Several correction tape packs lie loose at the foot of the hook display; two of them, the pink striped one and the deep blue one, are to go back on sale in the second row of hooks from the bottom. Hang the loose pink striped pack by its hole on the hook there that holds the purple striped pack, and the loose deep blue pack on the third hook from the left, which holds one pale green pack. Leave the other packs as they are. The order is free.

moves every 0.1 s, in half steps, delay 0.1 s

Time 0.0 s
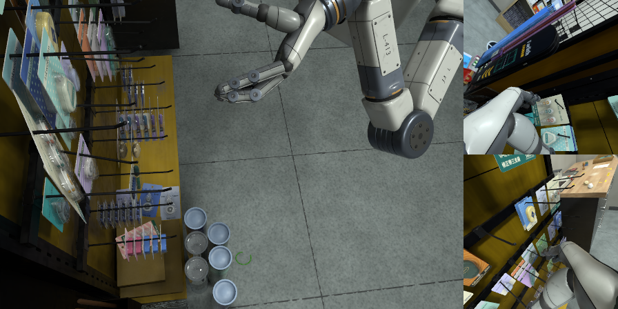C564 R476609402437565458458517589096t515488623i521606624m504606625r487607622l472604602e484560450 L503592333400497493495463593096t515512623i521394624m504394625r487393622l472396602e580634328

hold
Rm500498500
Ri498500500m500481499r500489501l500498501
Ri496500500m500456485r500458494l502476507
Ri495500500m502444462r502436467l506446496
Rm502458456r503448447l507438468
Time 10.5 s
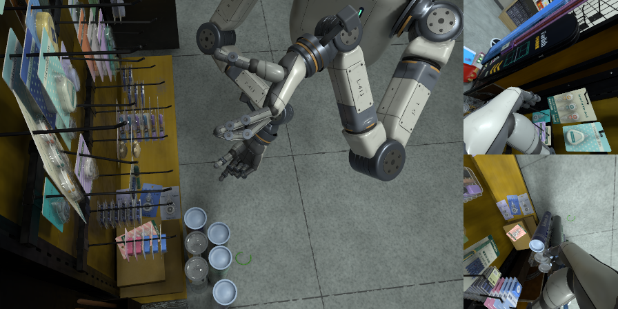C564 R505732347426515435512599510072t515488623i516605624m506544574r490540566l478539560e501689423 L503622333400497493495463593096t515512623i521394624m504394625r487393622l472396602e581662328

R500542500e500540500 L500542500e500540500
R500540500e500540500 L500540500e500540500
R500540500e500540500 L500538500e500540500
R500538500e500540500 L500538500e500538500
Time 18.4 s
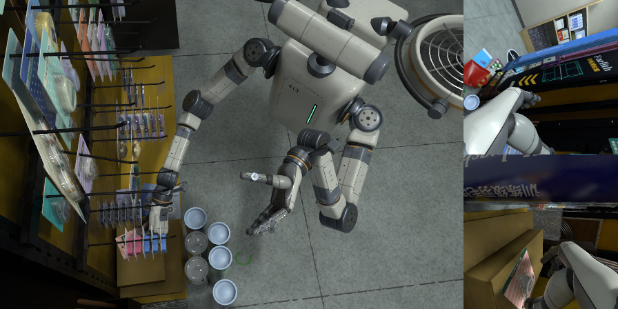C564 R445813323431564466545500410046t515505624i516588625m506544574r490540566l479539560e488763421 L521684310408477468478462590096t515512623i521394624m504394625r487393622l472396602e587740322

R493500498
R491500499
R489500499
R487500500
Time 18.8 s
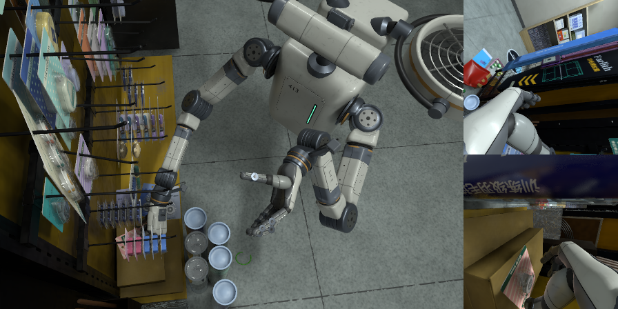C564 R443813323431564466545500410046t515505624i516588625m506544574r490540566l479539560e487762420 L521684310408477468478462590096t515512623i521394624m504394625r487393622l472396602e587740322

R487498498
R489498498
R491500497
R491500499
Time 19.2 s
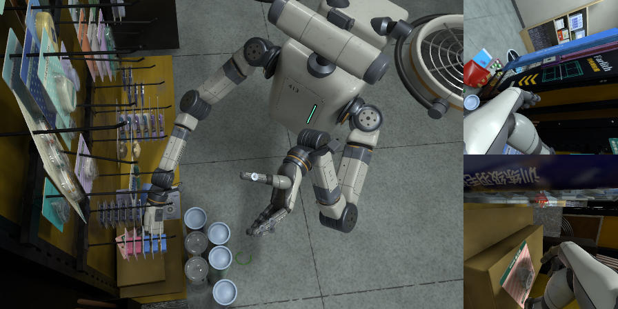C564 R441813322431564466544500410046t515505624i516588625m506544574r490540566l479539560e485760418 L521684310408477468478462590096t515512623i521394624m504394625r487393622l472396602e587740322

R496504499
R498510501
R500512500
R500512500
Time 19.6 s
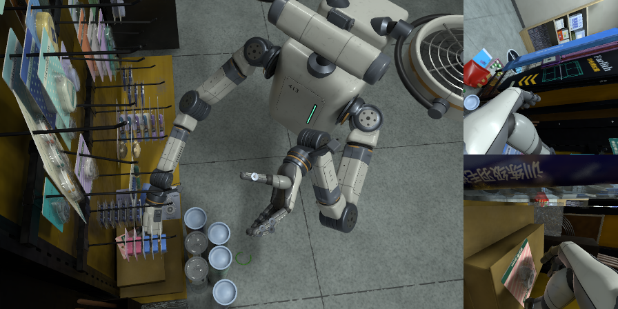C564 R440815322431564466544500410046t515505624i516588625m506544574r490540566l479539560e485759417 L521684310408477468478462590096t515512623i521394624m504394625r487393622l472396602e587740322

R501512497
R500512500
R500510500
R502512499
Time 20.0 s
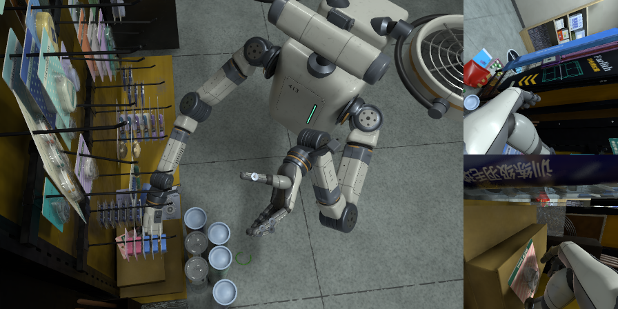C564 R440817322431564466544500410046t515505624i516588625m506544574r490540566l479539560e486759416 L521684310408477468478462590096t515512623i521394624m504394625r487393622l472396602e587740322

R502512499
R500512500
R500512500
R500498500
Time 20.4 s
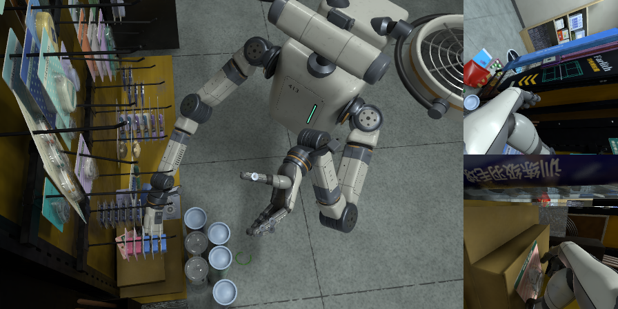C564 R440819322431564466544500410047t513504624i515589625m506544574r490540566l479539560e487758414 L521684310408477468479462590096t515512623i521394624m504394625r487393622l472396602e587740322

Rt503501500
R501498502t503501500
hold
hold
Rt502500500
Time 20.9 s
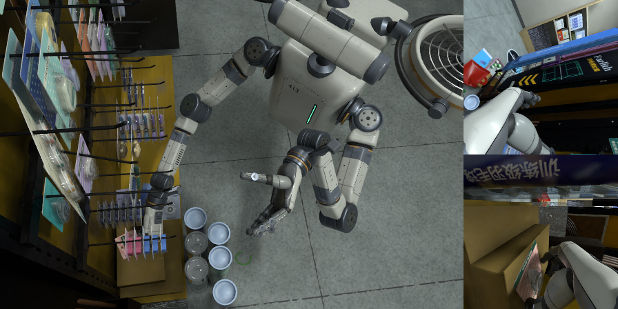C564 R440818322431564466544500410046t515505624i515589625m506544574r490540566l479539560e486758414 L521684310408477468478462590096t515512623i521394624m504394625r487393622l472396602e587740322

hold
R501498502
R499496503
R498496501
hold
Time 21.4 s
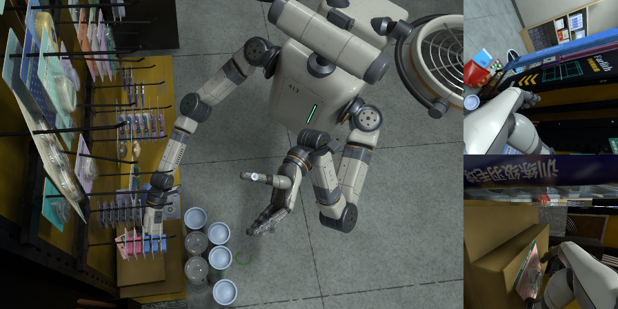C564 R440818322431564466544500410046t516505624i515589625m506544574r490540566l479539560e486759415 L521684310408477468478462590096t515512623i521394624m504394625r487393622l472396602e587740322

Rt499500500
hold
Rt499507500i500492500
Rt499512500i499487500
Rt500512500i500487500
Rt500510500i500488500
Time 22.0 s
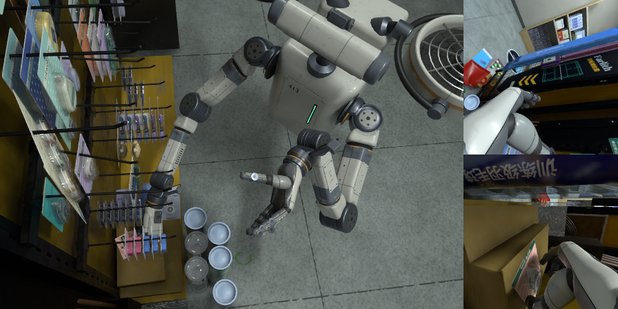C564 R440818322431564466544500410031t515515624i515577625m506544574r490540566l479539560e486758415 L521684310408477468478462590096t515512623i521394624m504394625r487393622l472396602e587740322

Rt500504500i500492500
Rt501508499i501490499m500500499r500500499l500500499
Rt501519496i502481495m500500497r500500497l501500497
Rt502528493i503474492
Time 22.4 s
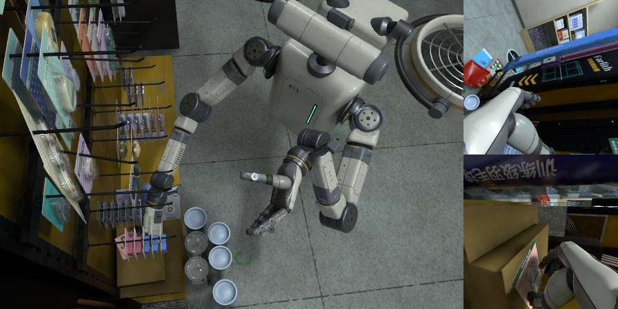C564 R440818322431564466544500410028t515516624i515574626m506544573r490540565l479539558e486758415 L521684310408477468478462590096t515512623i521394624m504394625r487393622l472396602e587740322

Rm500500497r500500497
Rt502530492i504471491m500500497r500500497l501500497
Rm500500497
Rm500500497r500500497
